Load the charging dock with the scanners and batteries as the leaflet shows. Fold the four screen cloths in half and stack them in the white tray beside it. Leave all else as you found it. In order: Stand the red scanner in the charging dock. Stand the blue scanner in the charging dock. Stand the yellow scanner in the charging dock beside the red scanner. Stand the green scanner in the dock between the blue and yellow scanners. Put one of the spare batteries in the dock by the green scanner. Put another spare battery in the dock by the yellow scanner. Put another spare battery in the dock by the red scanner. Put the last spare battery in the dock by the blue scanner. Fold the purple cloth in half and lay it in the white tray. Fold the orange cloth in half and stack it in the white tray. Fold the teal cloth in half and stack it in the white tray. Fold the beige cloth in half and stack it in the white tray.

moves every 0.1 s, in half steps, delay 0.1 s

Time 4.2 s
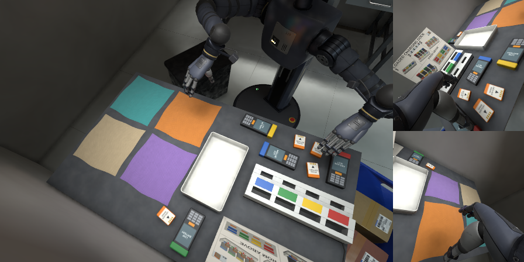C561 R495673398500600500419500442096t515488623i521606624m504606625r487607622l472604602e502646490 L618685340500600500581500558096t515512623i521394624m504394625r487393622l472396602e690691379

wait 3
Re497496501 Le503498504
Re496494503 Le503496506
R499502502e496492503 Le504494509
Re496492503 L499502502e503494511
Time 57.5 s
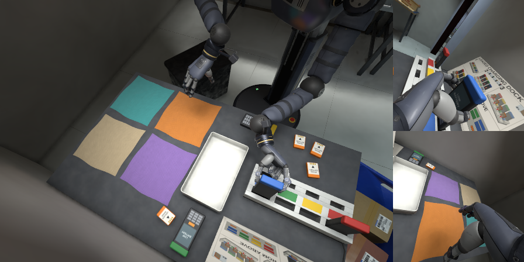C561 R495673398500600500419500442096t515488623i521606624m504606625r487607622l472604602e498619492 L552683298456521413410499544063t515492624i524414625m506414625r490457556l478458551e612681400

L500512500
L500508500t502481498
hold
hold
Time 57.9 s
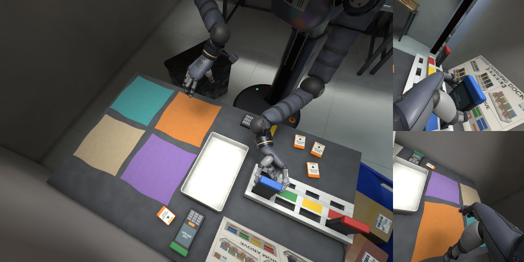C561 R495673398500600500419500442096t515488623i521606624m504606625r487607622l472604602e498619492 L552686298456522413411499545063t515492624i524414625m506414625r490457556l478458551e613681400

hold
L501506503t501483499
L502514501
L500518500
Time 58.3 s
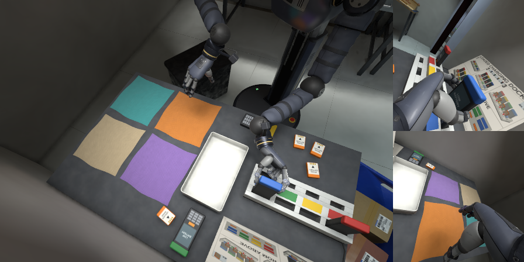C561 R495673398500600500419500442096t515488623i521606624m504606625r487607622l472604602e498619492 L552687299456522413411499545063t515492624i524414625m506414625r490457556l478458551e613682400

L500518500
L499518502
L501518503
L502516501
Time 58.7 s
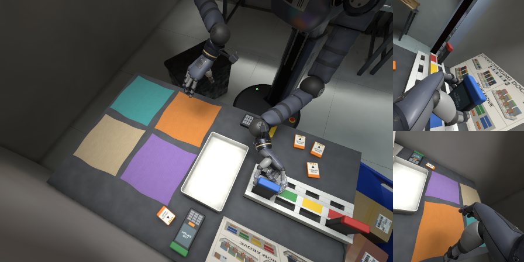C561 R495673398500600500419500442096t515488623i521606624m504606625r487607622l472604602e498619492 L552691298456522413411499545063t514492624i524414625m506414625r490457556l478458551e612682400

L502516501
L500510500t503482499
hold
L499502502
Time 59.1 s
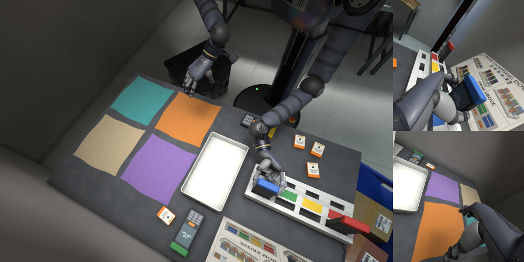C561 R495673398500600500419500442096t515488623i521606624m504606625r487607622l472604602e498619492 L552694298456521413411499545063t515492624i524414625m506414625r490457556l478458551e612682400

hold
Lt502487500i499507500m500506500
Lt500496500i500502500m500502500
Lt500501500i500499500m500499500
Lt500502500i500498500m500498500
Lt500503500i500497500m500497500
Lt500504500i500496500m500496500
Lt500507500i500493500m500493500r500502504l501502504
Lt500505500i499495500m500495500r500501504l500501503
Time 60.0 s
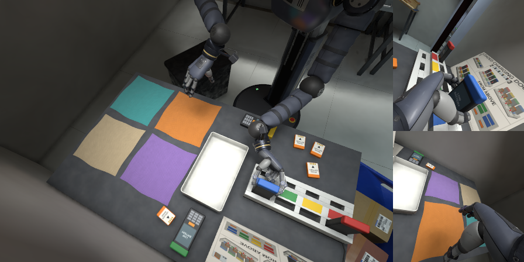C561 R495673398500600500419500442096t515488623i521606624m504606625r487607622l472604602e498619492 L552694299456522413411499545071t515496624i525411625m507410625r490457556l478458551e612682400

Lr500502507l501502506
hold
Lr500500504l501501504
Lr500500502
